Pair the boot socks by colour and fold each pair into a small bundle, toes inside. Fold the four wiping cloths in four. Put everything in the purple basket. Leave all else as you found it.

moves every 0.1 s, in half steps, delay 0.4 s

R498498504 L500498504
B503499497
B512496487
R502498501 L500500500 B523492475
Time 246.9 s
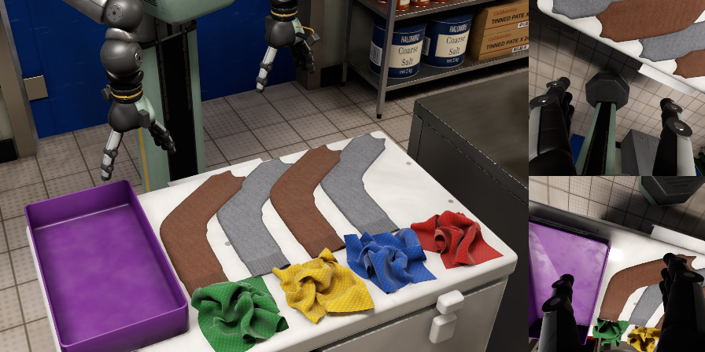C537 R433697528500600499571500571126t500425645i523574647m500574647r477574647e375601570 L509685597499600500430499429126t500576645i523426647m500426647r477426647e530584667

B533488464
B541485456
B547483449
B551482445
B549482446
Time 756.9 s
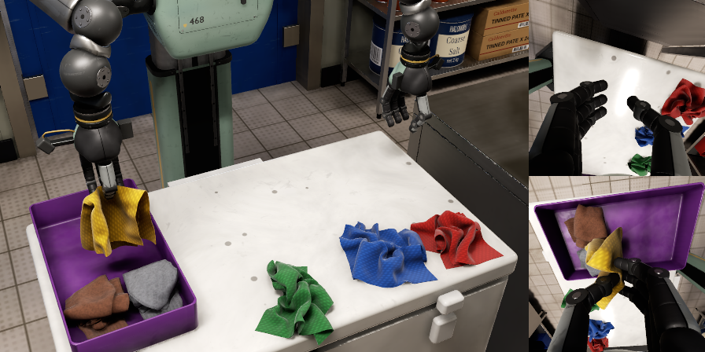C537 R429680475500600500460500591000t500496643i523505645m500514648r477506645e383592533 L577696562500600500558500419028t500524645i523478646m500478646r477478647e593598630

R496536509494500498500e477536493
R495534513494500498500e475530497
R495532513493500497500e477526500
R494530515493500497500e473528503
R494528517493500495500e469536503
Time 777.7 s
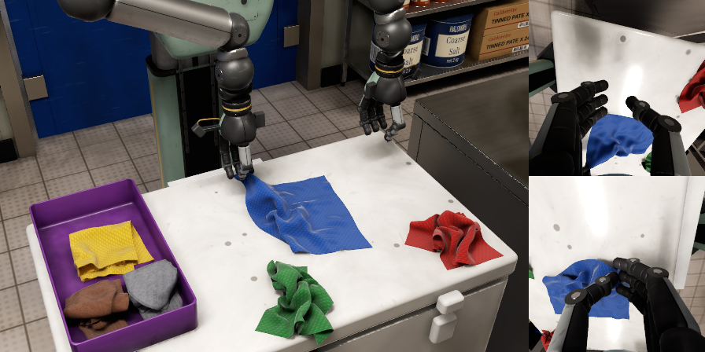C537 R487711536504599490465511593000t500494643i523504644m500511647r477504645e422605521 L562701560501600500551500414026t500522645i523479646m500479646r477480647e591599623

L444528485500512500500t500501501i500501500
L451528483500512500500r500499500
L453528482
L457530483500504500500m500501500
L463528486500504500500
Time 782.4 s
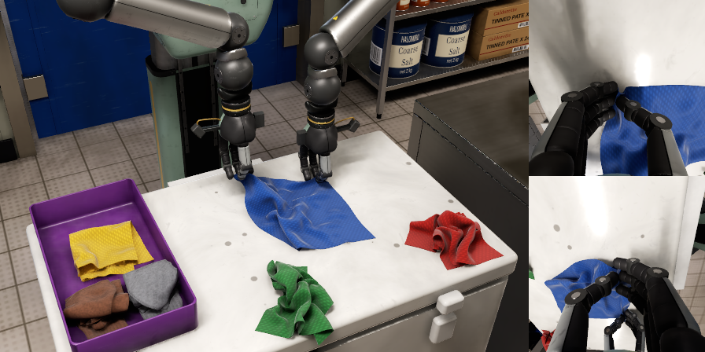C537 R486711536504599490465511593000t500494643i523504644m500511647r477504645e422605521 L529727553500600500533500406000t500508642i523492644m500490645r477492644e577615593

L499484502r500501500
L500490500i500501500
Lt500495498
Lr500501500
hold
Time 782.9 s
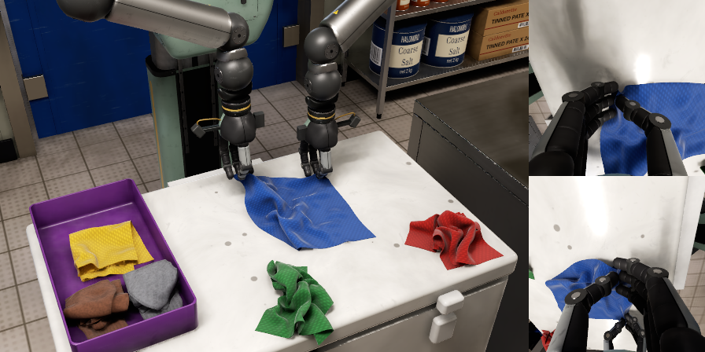C537 R486711536504599490465511593000t500494643i523504644m500511647r477504645e422605521 L529724554500600500533500406000t500507642i523493644m500490646r477493644e577613594

R499498502 L499496502
R501494498 L501484503498498499500i500501500m500506498
R502488494500498500500 L503470499498496499500
R504482491500496500500 L505462498498496499500r500501500
R504480491 L506460496498496499500t500495498
R504478489500498500500 L507458494497496497500
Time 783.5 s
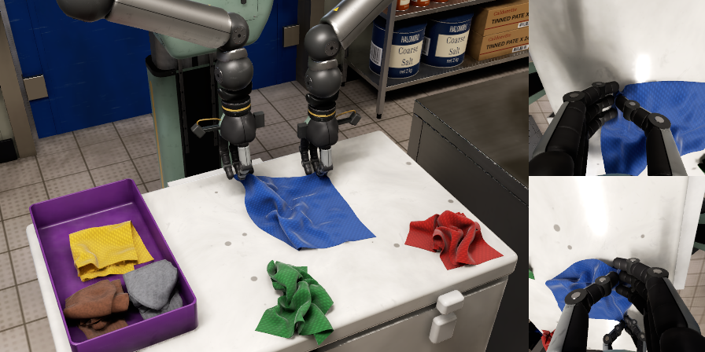C537 R487711536504599490465511593000t500494643i523504644m500511647r477504645e422604521 L529722553500600500533500406000t500507642i523494644m500490646r477494644e578611595

R503476486500496500500 L508458495497496497500
R504474484 L509460493496496499500
R504472484500498500500 L508458490498496499500e499474513
R506470485498498499500 L508456490498496499500e496472511
R506468483498498499500 L509456488496496499500
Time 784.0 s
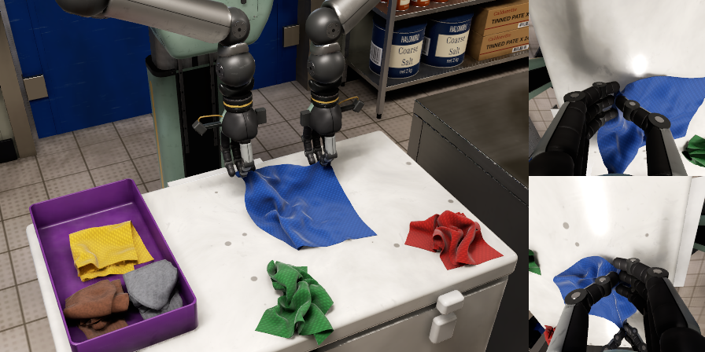C537 R488706533504599491463510592000t500494643i523504644m500511647r477504645e421602522 L531712552502600497537497407000t500507643i523495644m500490646r477495644e578605598

R505464481498498499500 L511454487494496498500
R506458479498498499500 L513452484494498498500
R507454477498498499500 L515450482495498496500
R507452477498498499500 L514450480495498496500
R507450475498496499500 L515450478496498499500
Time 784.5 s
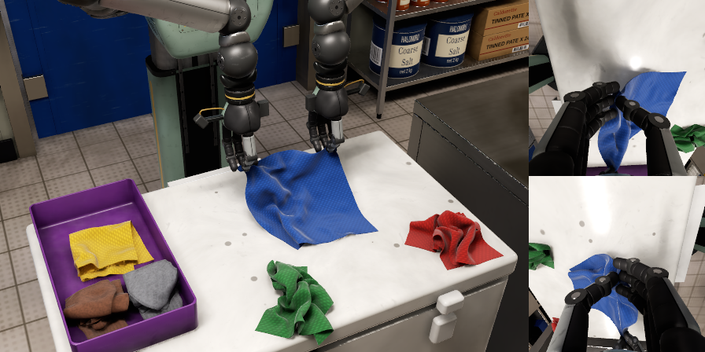C537 R489700528505599490461511591000t500494643i523504644m500511647r477504645e419598524 L534702549502600495540495408000t500507643i523495644m500489646r477495644e578600602

R509450476e502474516 L515452478496498499500
R509452476496498500500 L513452477494498498500
R511452476 L513452477494498498500
R511454478496500499500 L511454478494498498500e485478505
R511456478496500499500 L509456478494500498500e481476504
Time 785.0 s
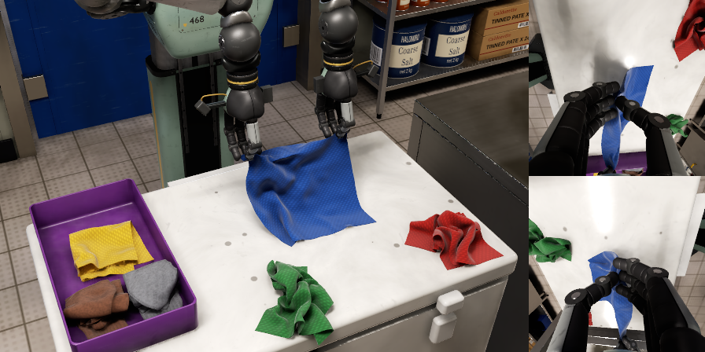C537 R491687521506599489459513590000t500494643i523504644m500511647r477504645e417593526 L538688543505599491541489410000t500507643i523495644m500489646r477495644e578594605

R509456476494500498500e507472520 L509454476e477470504
R509458478e508466524 L511456478497500497500e473466503
R511458478496500499500e509472521 L511456478495500496500e476472501
R511458478494500498500e509482514 L511458478494500498500e483482500
R511458476494500498500e510486513 L511458476496500499500
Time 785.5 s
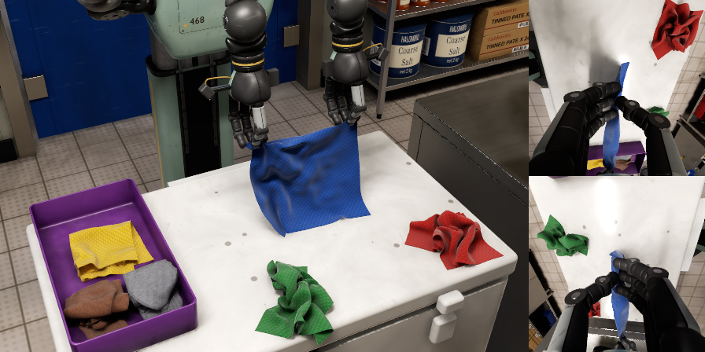C537 R495675514506599486458516589000t500494643i523504644m500511647r477504645e418587530 L542676537507599486542484411000t500507643i523495644m500489646r477495644e575588608

R511462478496500499500e511490511 L511462478496500499500
R505476487e508494507 L505478487
R501490498498500499500 L501492498
hold
L499498502
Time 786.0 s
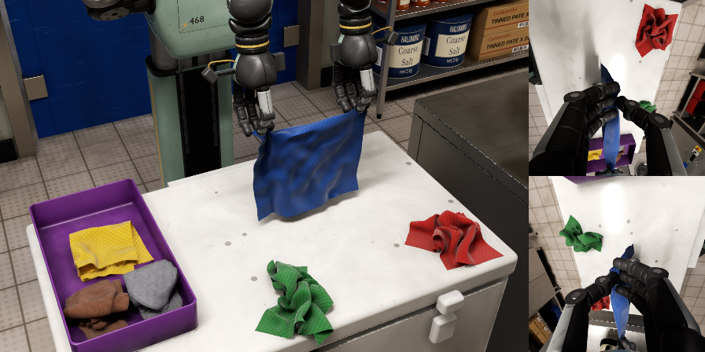C537 R498663507508598482458520589000t500494643i523504644m500511647r477504645e420579536 L545664529509598482542480411000t500507643i523495644m500489646r477495644e569580609

hold
hold
hold
hold
hold
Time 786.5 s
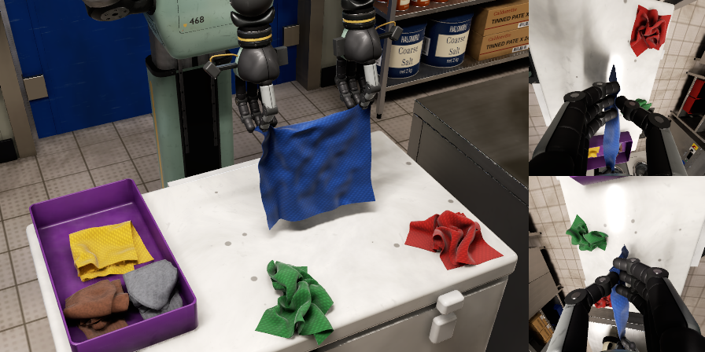C537 R499661506509598481458521588000t500494643i523504644m500511647r477504645e420579537 L546662528509598482542480412000t500507643i523495644m500489646r477495644e568580609

hold
hold
hold
hold
hold
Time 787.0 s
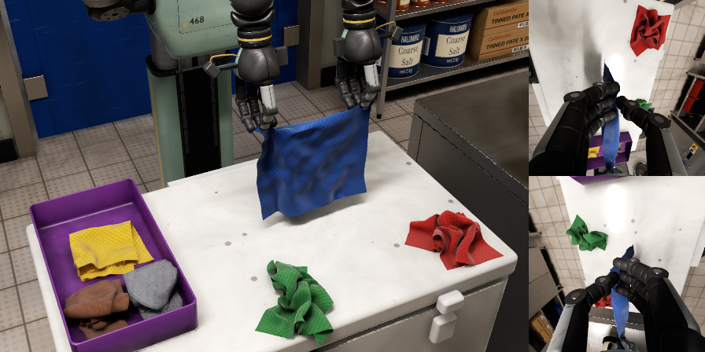C537 R499661506509598481458521588000t500494643i523504644m500511647r477504645e420579537 L546662528509598482542480411000t500507643i523495644m500489646r477495644e568580609

hold
hold
hold
hold
hold
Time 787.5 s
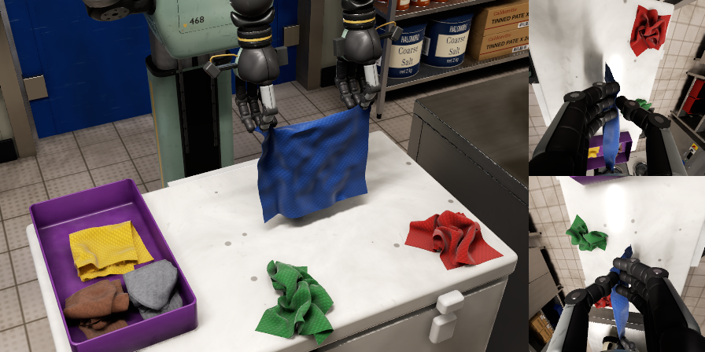C537 R499661506509598481458521588000t500494643i523504644m500511647r477504645e420579537 L546662528509598482542480411000t500507643i523495644m500489646r477495644e568580609

hold
hold
hold
hold
hold
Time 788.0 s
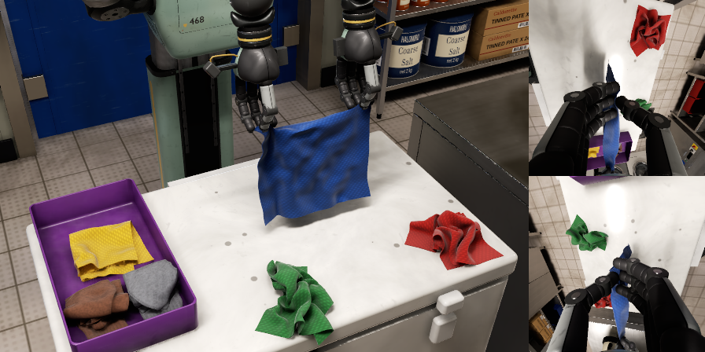C537 R499661506509598481458521588000t500494643i523504644m500511647r477504645e420579537 L546662528509598482542480411000t500507643i523495644m500489646r477495644e568580609

hold
hold
hold
hold
hold
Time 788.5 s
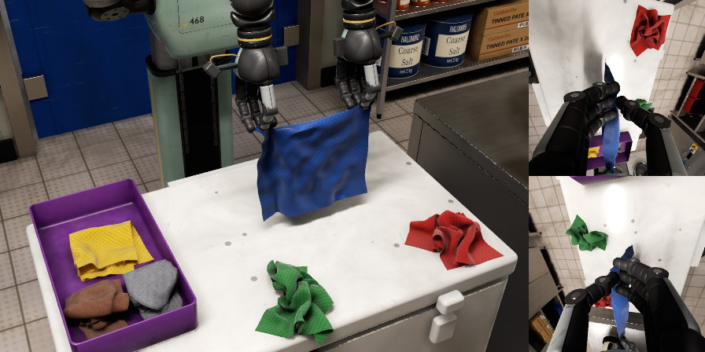C537 R499661506509598481458521588000t500494643i523504644m500511647r477504645e420579537 L546662528509598482542480412000t500507643i523495644m500489646r477495644e568580609

hold
hold
hold
hold
hold
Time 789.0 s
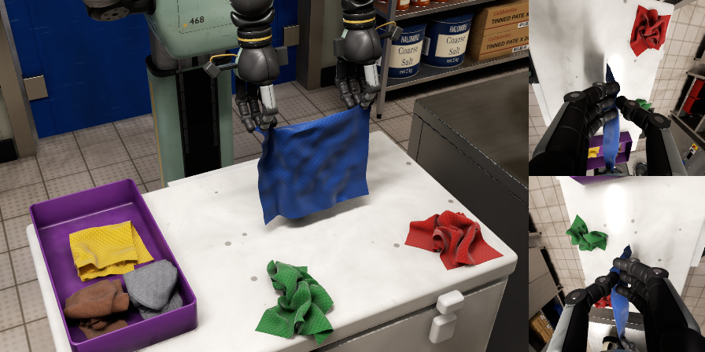C537 R499661506509598481458521588000t500494643i523504644m500511647r477504645e420579537 L546662528509598482542480412000t500507643i523495644m500489646r477495644e568580609

hold
hold
hold
hold
hold
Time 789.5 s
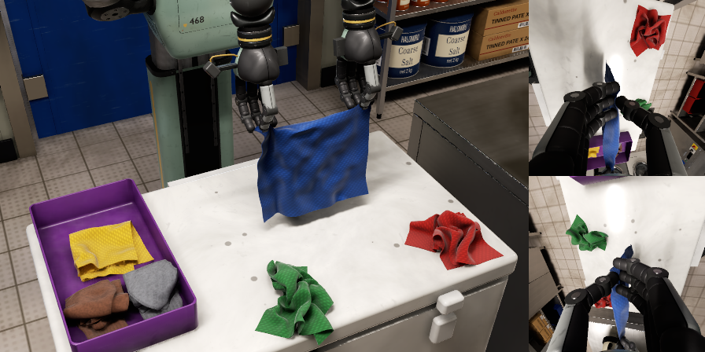C537 R499661506509598481458521588000t500494643i523504644m500511647r477504645e420579537 L546662528509598482542480412000t500507643i523495644m500489646r477495644e568580609

hold
hold
hold
hold
hold
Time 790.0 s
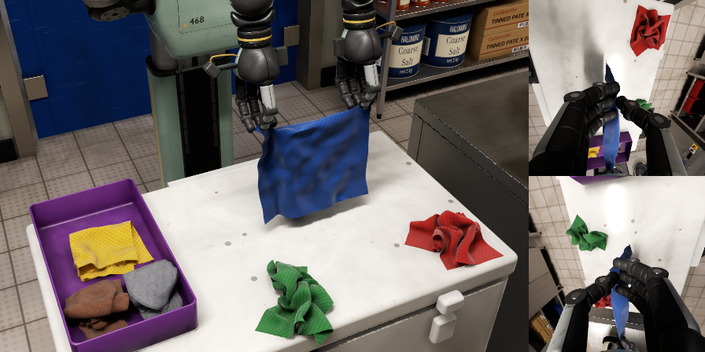C537 R499661506509598481458521588000t500494643i523504644m500511647r477504645e420579537 L546662528509598482542480411000t500507643i523495644m500489646r477495644e568580609

R501506498501500498500 L505514504
R501516498 L513530505
R499524504 L510536508
R496528511 L499536513
R491530518 L490532520498500499500
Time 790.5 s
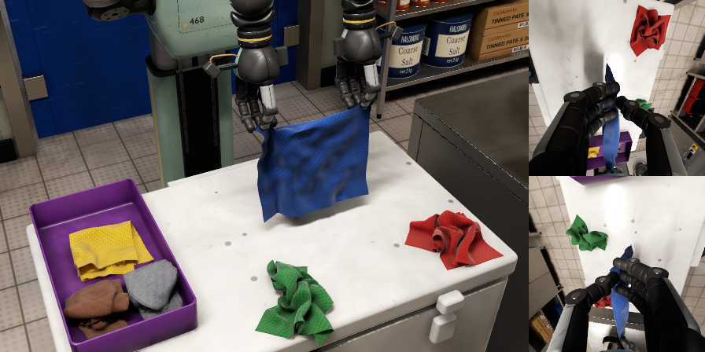C537 R499661506509598481458521588000t500494643i523504644m500511647r477504645e420579537 L546662528509598481542479412000t500507643i523495644m500489646r477495644e568580609

R486530525 L485528527
R485528528 L487526529
R487526529502500501500 L487526527
R487524529 L487526529
R486524531 L486524531
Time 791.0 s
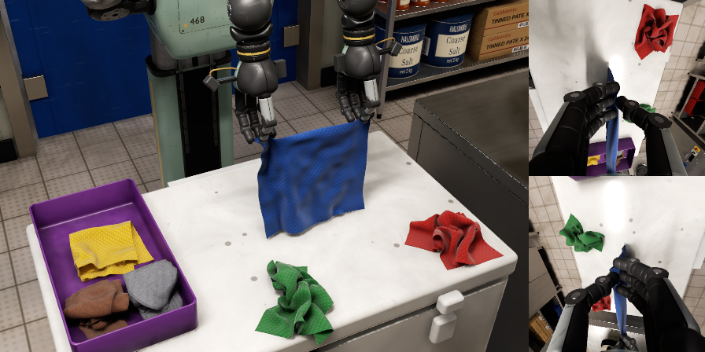C537 R497669508509598481458521588000t500494643i523504644m500511647r477504645e418582534 L546673532509598481542479412000t500507643i523495644m500489646r477495644e573585609

R485522533 L485522533
R483522534 L483522534e506504502
R483522532 L483522532e504502501
R483522532 L483522532
R484522530 L486522531
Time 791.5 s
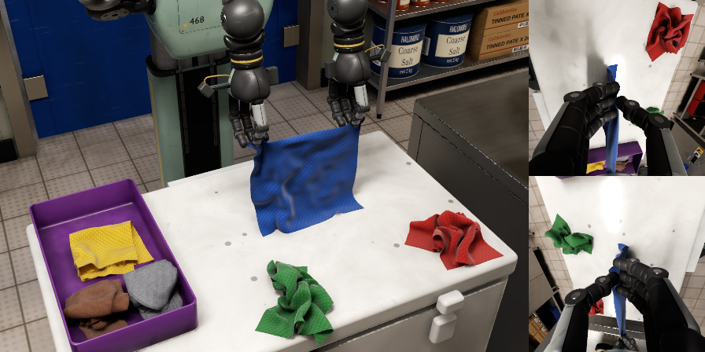C537 R494676515509598482458520589000t500494643i523504644m500511647r477504645e416584532 L543679538509598481542479412000t500507643i523495644m500489646r477495644e576587610

R486524531e499504497 L486524531502500501500
R486524531 L486524531
R486522531502500501500 L486524531502500501500
R484524530 L485524528
R484524530502500501500 L485524528502500501500
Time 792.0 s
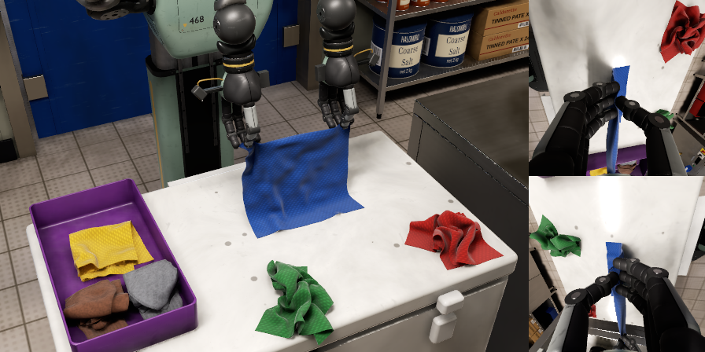C537 R490683524509598482458520589000t500494643i523504644m500511647r477504645e414586530 L539687547509598481542479412000t500507643i523495644m500490646r477495644e578589612

R485524528 L487524529
R486526531502500501500 L486526531502500501500
R486526531 L486526531
R487524529502500501500 L487524529502500501500
R487524529 L487524529e499508491
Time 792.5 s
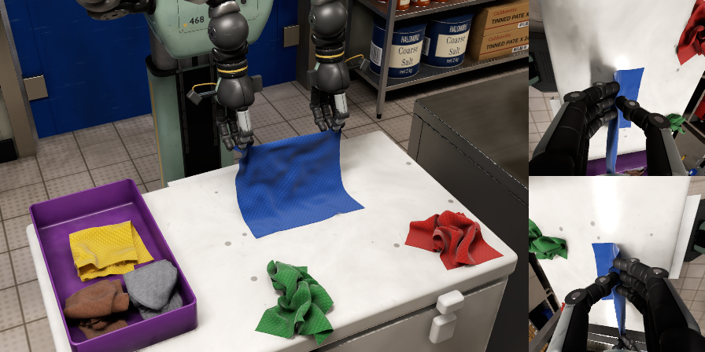C537 R487689531509598483458519589000t500494643i523504644m500511647r477504645e414588529 L535693554509598483542481411000t500507643i523495644m500490646r477495644e579591611

R487524527 L487524527e499506491
R491514518502500501500 L491514518
hold
L497498501502500501500
L499498502
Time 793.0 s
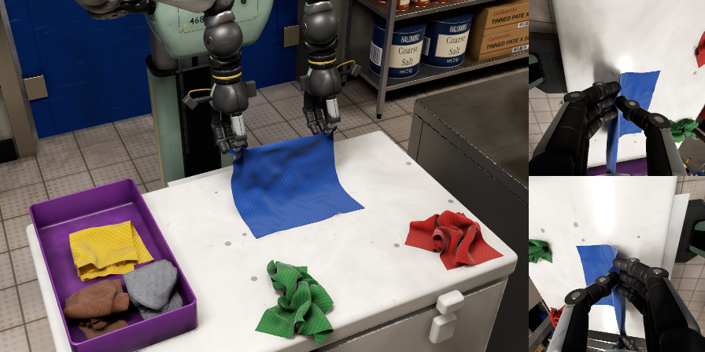C537 R483697539508598484458518589000t500494643i523504644m500511647r477504645e417592527 L532701562508598484542482411000t500507643i523495644m500489646r477495644e580594608

hold
R500498500 L500500500
R505498487504500501500 L505500487503500503500
R511500472507498505500 L512500475509500505500
R516502463510498506500e506508496 L517500466510500506500
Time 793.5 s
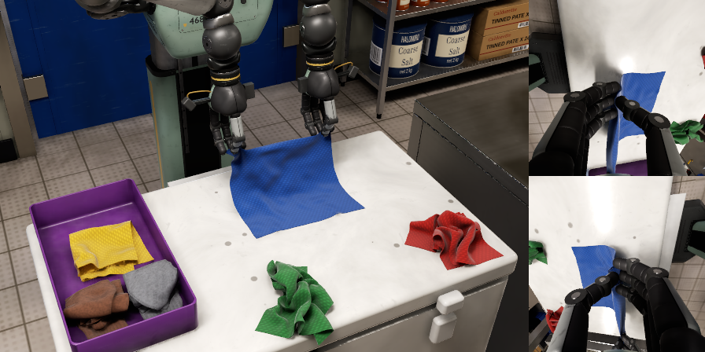C537 R483698540508599485458517589000t500494643i523504644m500511647r477504645e417592527 L531701563508599485542483411000t500507643i523495644m500489646r477495644e580594608

R516502463510500506500e510506497 L517502466509500505500
R516500465509500505500 L516502470509500504500
R514502469509500505500 L515502472511500504500
R514506469513500505500 L515504472512500507500
R516508465515500506500 L518508470514500508500
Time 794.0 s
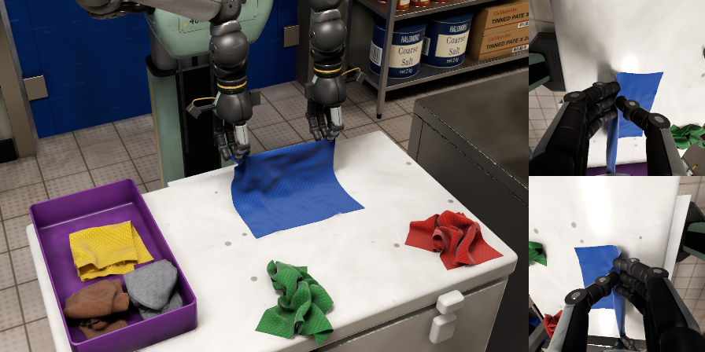C537 R486698533504600492457509590000t500494643i523504644m500511647r477504645e418594526 L535702556503600491543491410000t500507643i523495644m500489646r477495644e581597607

R516512465516500508500 L518514470517500506500
R513516466516500508500 L516516470517500506500
R513518466516500508500 L516518470516500508500
R512520470516500508500 L515518473516500508500
R512520475515500506500 L511518476515500506500
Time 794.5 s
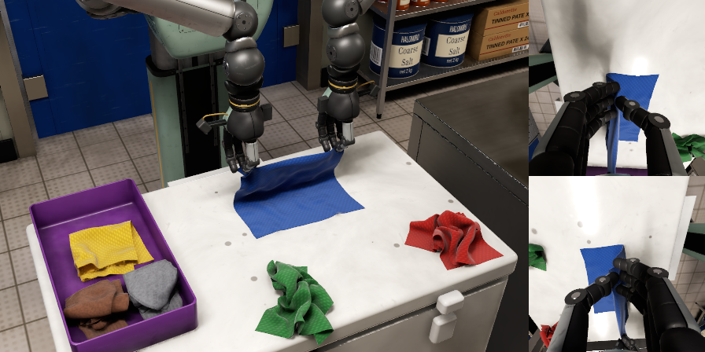C537 R490700525499600503457497590000t500494643i523504644m500511647r477504645e421597525 L539704549498600503543503410000t500507643i523495644m500489646r477495644e579599603

R511522476513500505500 L511518478513500505500
R509522478510500506500 L508518479510500506500t500495498
R508526479509500505500i500499500 L509518482509500505500
R509528482509500504500 L508518484509500504500
R509530482509500504500 L508518484509500504500
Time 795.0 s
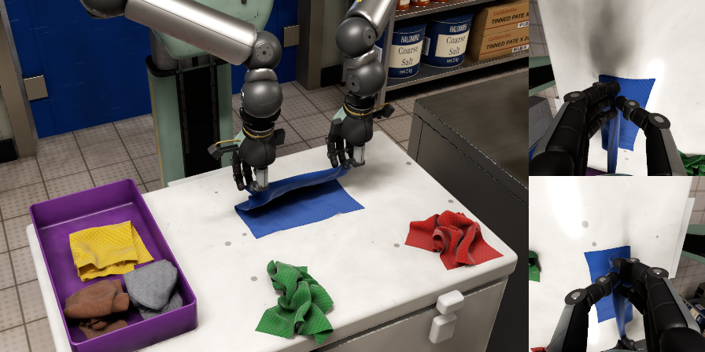C537 R494706516491598520458478588000t500494643i523504644m500511647r477504645e434604524 L543709541490598519542522412000t500507643i523495644m500489646r477495644e572606592

R506528483509500505500 L508518486509500504500m500507498
R506526485507500505500 L505518487509500504500t500495498
R504524489507500503500 L504520491507500503500i500501500
R504522491507500503500 L504518491506500502500r500501500
R503520493506500502500 L503518493506500502500
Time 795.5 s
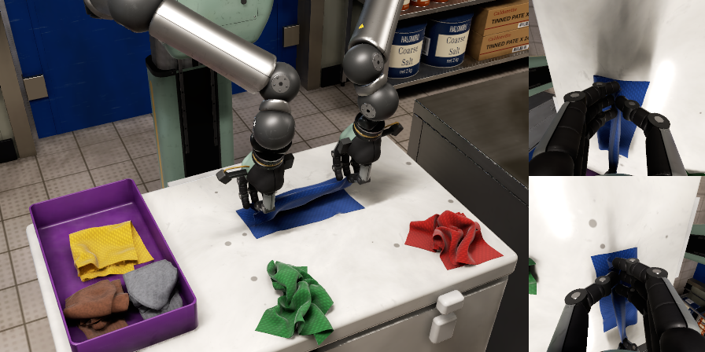C537 R496713511487595528459469586000t500494643i523503644m500511647r477504645e443611525 L545714536486595527540531414000t500506643i523495644m500489646r477495644e566611585

R502520494503500503500 L503518493506500502500t500494497
R500518494503500503500 L501518496504500501500
R501516496504500501500 L501516496504500501500
R500508500
hold
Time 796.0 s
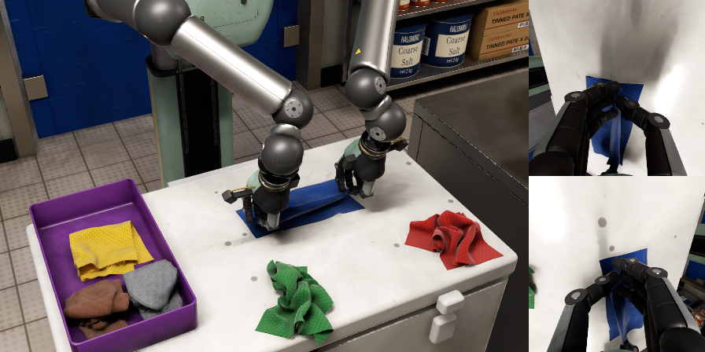C537 R498720507484593534460462583000t500494643i523503644m500511647r477504645e453619527 L547720533483592534539538416000t500506643i523495644m500489647r477495644e559617578

L499498504
hold
hold
hold
L499498504
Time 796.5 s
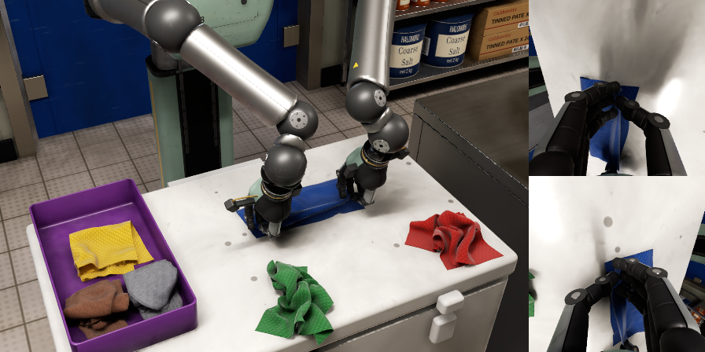C537 R498723506483592536460460583000t500494643i523503644m500511647r477504645e458623529 L547723532482591536539540417000t500506643i523495644m500489647r477495644e555621576

L498498506
hold
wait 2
R495484509496500499500 L498482506496500499500
R492468516493500497500 L495464507491500496500
R488458521491502496500 L494454510490500494500
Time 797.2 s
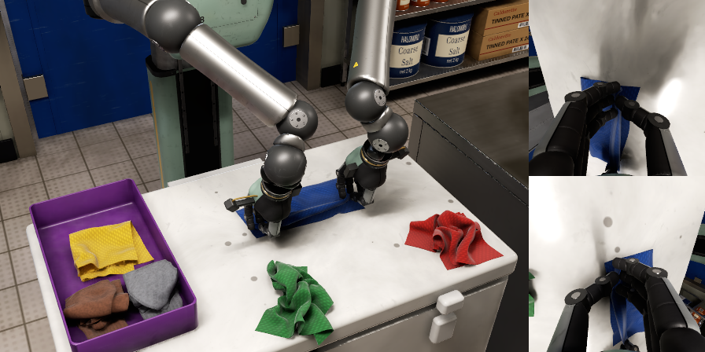C537 R498722506483592536460460583000t500494643i523503644m500511647r477504645e458623529 L547723532482592536539540417000t500506643i523495644m500489647r477495644e555621576

R486460525491502496500 L492458514491500495500
R489462524491500495500 L492462514491500496500e519464522
R489464522491500495500 L492466514491500496500
R489466522491500495500 L494468515491500495500
R489466524491500496500 L494470517490500494500
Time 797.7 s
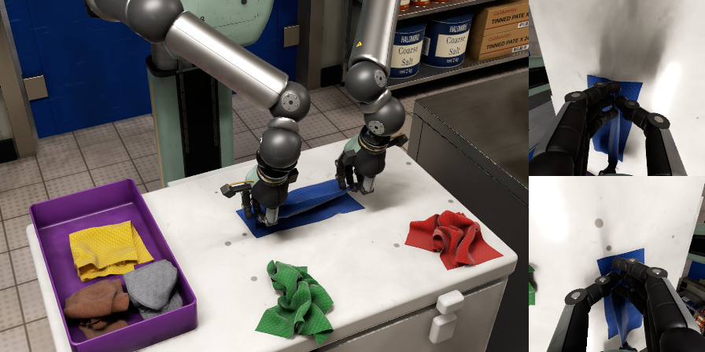C537 R497716509485594531460466585000t500494643i523503644m500511647r477504645e450616526 L546716533485594531540534415000t500506643i523495644m500489647r477495644e560615580

R487468527489500496500 L490472520489500496500
R487466529488500493500e461466502 L489474524487500495500
R485464528488500493500e460466504 L488474525487500495500
R484466530487500495500 L487474529487500495500
R484468530487500495500 L486476531488500493500
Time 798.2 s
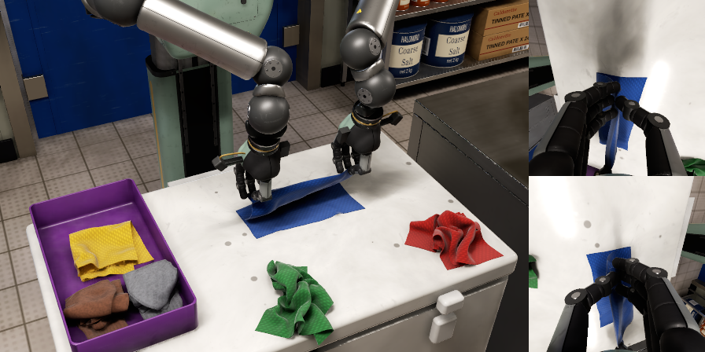C537 R494707515489597522459475588000t500494643i523503644m500511647r477504645e438607524 L545707537490597522541524412000t500506643i523495644m500489647r477495645e567606588

R485470533488500493500 L484480535488500493500
R483474532488500493500 L483482534488500493500
R483480532487500495500 L482486536485500494500
R483486534487500495500 L484492537487500495500
R484494537489500496500 L484498537490500494500
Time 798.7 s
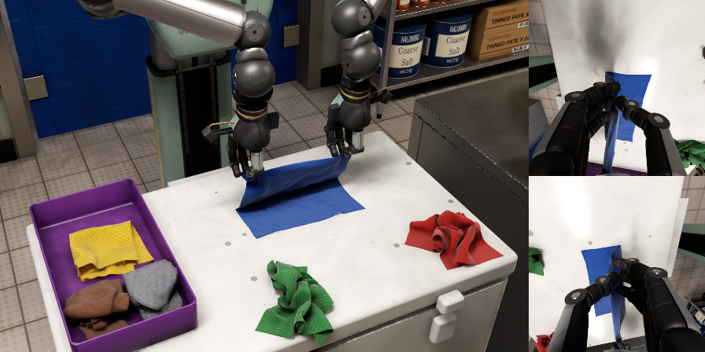C537 R491699522495599510458489590000t500494643i523503644m500511647r477504645e426599524 L542701544495599510542511410000t500506643i523495644m500489647r477495645e574600598

R481502538491500495500 L483504538491500495500
R480506540491500495500 L482508540491500496500
R482510536491500496500 L482510536491500496500e506498511
R484512530493500497500 L486510531493500497500
R490514520494500498500 L492510521494500498500
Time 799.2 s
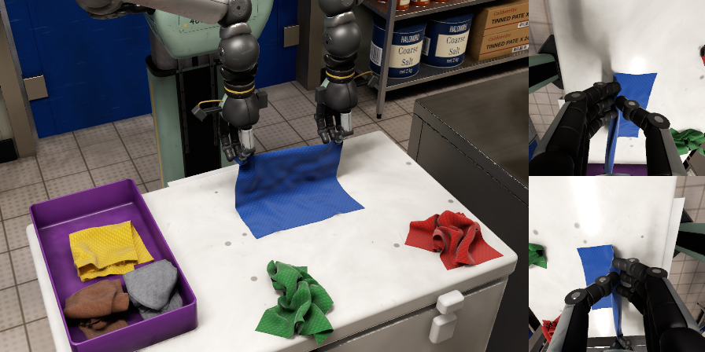C537 R487695531501600498458502591000t500494643i523503644m500511647r477504645e418595525 L537699553501600498543498410000t500506643i523495644m500489647r477495645e579597606

R495518509498500499500 L497508507
R498524499 L500508500
R501526498502500501500 L501508498503500499500
R500516500
R497504501 L499498502502500501500
